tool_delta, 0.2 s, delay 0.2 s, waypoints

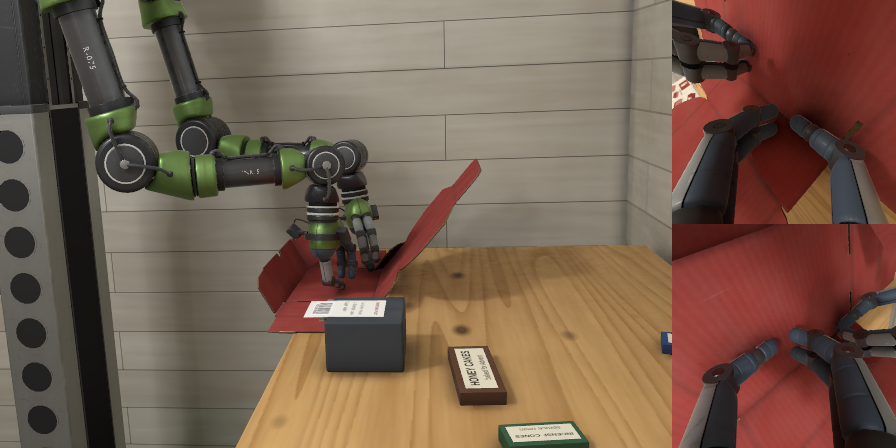R -2 382 1395, 24 85 48, 38 -53 76, 12, tips 0 -15 145, 12 14 146, -12 14 146. L 54 374 1490, 15 70 -69, 0 70 71, 13, tips 0 15 145, 12 -15 147, -12 -15 146. Base. Camera 1187, -1 19 98, 100 4 0

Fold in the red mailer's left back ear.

R501492510501500500529t500472505i500500500m500500500 L509509485508511495501t500500501i500500500m500499501 B500500500
